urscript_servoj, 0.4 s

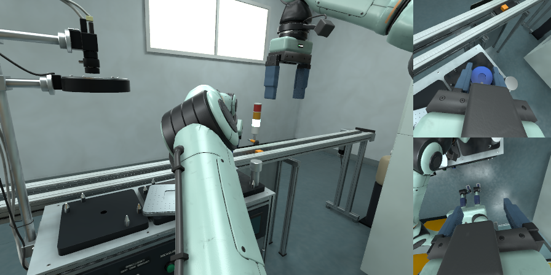R joints -12 5 14 61 -25 113 15, 297 -210 1213, 0 0 -100, 0 -100 0, 94. L joints -33 53 14 50 -31 39 -1, 537 -233 1024, 51 -53 -68, -72 -70 0, 44. Torso joints 277. Camera -56 225 1233, 83 -50 -25, -51 -86 3
servoj([-0.2182, 0.0786, 0.2466, 1.0712, -0.4353, 1.9764, 0.2597]) # right
rq_move(0) # right
servoj([-0.5683, 0.9286, 0.2464, 0.8726, -0.5401, 0.6763, -0.0205]) # left
rq_move(136) # left
set_torso([0.277])

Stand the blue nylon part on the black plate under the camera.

servoj([-0.2175, 0.0776, 0.2461, 1.0722, -0.4348, 1.9758, 0.2589]) # right
servoj([-0.4726, 0.6387, 0.2122, 1.2689, -0.5332, 0.5443, 0.0380]) # left
rq_move(162) # left
